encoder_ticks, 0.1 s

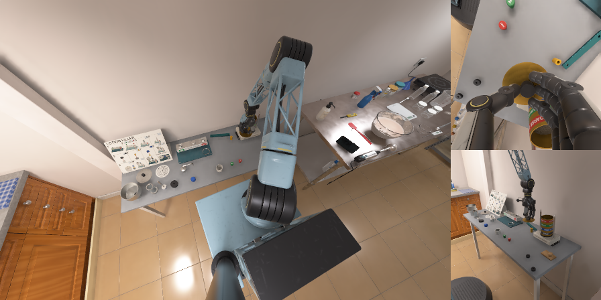R joints 36 61 13 98 -29 23 -24, 661 -291 228, 1 0 -100, 93 37 1, 26, tips 0 -22 175, 30 14 176, 0 27 179, -30 16 176. Torso joints 845. Camera 3 176 1201, 48 -20 -85, -39 -92 0
2454,2741,2195,3168,1717,2313,1770,26,0,-22,175,30,14,176,0,27,179,-30,16,176,845

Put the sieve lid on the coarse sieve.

2494,2715,2226,3139,1731,2377,1729,11,0,-13,171,30,14,176,0,12,175,-30,16,176,845
